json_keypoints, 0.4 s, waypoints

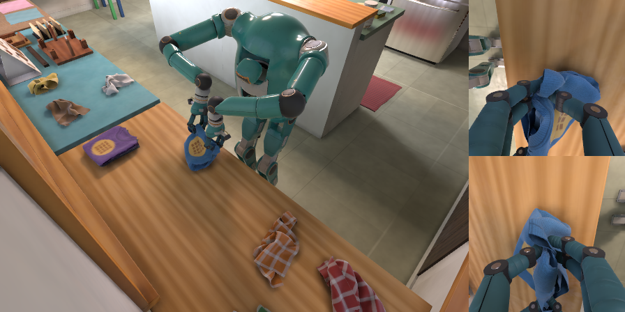R 430 -60 867, 34 6 -94, -94 -1 -34, 3, tips 0 -11 143, 12 8 144, -12 10 145. L 442 79 862, 8 -6 -100, 100 0 8, 1, tips 0 8 142, 12 -11 145, -12 -10 145. Base. Camera 973 759 1761, -46 -48 -74, -72 70 0
{"right": {"points": [389.3, -67.4, 979.9, 441.0, -60.0, 871.3, 419.2, -60.2, 863.4], "thumb": [0.0, -11.3, 143.2], "index": [11.5, 7.9, 144.3], "middle": [-11.5, 9.8, 144.6]}, "left": {"points": [433.2, 85.6, 981.0, 452.7, 79.0, 862.3, 431.9, 78.9, 860.7], "thumb": [0.0, 7.8, 142.3], "index": [11.5, -10.6, 144.5], "middle": [-11.5, -9.7, 144.7]}, "base": [0.0, 0.0, 0.000]}

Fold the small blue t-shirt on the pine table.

{"right": {"points": [345.5, -67.7, 956.5, 403.9, -60.6, 851.4, 385.6, -60.7, 843.2], "thumb": [0.0, 11.8, 130.1], "index": [11.5, -9.3, 136.2], "middle": [-11.5, -7.9, 136.3]}, "left": {"points": [401.3, 88.5, 956.0, 420.4, 82.3, 837.3, 400.5, 81.7, 835.8], "thumb": [0.0, -13.4, 129.8], "index": [11.5, 7.4, 136.5], "middle": [-11.5, 8.1, 135.7]}, "base": [0.9, -0.1, 0.000]}
